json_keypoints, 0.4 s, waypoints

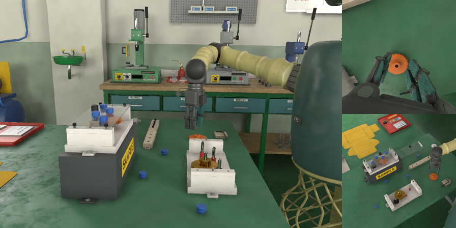R 553 -189 916, 0 0 -100, -63 -78 0, 46. Base. Camera 761 1029 1271, -9 -97 -25, -100 8 2
{"arm": {"points": [553.8, -189.4, 1035.8, 574.0, -163.4, 915.7, 532.4, -215.2, 915.8]}, "base": [0.0, 0.0, 0.000]}

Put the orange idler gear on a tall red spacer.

{"arm": {"points": [550.9, -185.7, 1002.1, 568.8, -162.5, 882.0, 531.7, -208.8, 882.2]}}
